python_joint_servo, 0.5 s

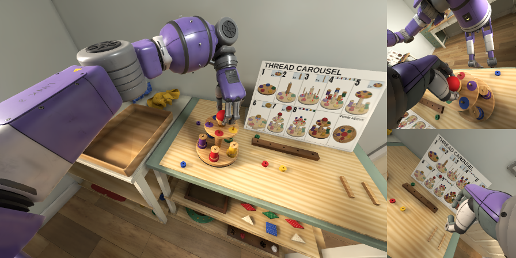R joints 101 71 -43 105 -102 83 -161, 534 -345 231, 0 0 -100, 99 17 0, 12, tips 17 28 106, 18 66 108, 6 43 74, -10 40 66. L joints 128 17 -87 56 129 -104 -98, 535 48 182, 0 -1 -100, 81 59 -1, 39, tips 14 -19 124, 23 -73 125, 7 -73 125, -10 -43 55. Torso joints 332. Base. Head 20 43. Camera 191 28 437, 69 24 -68, 33 -94 0
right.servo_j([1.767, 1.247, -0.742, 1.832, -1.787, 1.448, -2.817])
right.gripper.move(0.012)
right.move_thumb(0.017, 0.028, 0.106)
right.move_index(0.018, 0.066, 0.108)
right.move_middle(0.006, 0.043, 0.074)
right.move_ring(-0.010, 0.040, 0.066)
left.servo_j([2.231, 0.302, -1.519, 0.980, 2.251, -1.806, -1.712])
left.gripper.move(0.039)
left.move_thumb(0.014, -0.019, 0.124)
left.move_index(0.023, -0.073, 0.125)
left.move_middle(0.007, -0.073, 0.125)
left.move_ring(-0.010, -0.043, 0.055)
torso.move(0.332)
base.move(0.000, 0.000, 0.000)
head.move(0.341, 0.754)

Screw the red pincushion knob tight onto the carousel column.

right.servo_j([1.781, 1.251, -0.754, 1.831, -1.780, 1.445, -2.817])
right.move_thumb(0.017, 0.027, 0.106)
right.move_index(0.017, 0.066, 0.108)
left.servo_j([2.441, -0.009, -2.132, 0.702, 2.528, -2.023, -2.561])
left.gripper.move(0.024)
left.move_thumb(0.015, -0.036, 0.121)
left.move_index(0.023, -0.065, 0.124)
left.move_middle(0.006, -0.065, 0.123)
left.move_ring(-0.010, -0.043, 0.056)
torso.move(0.331)
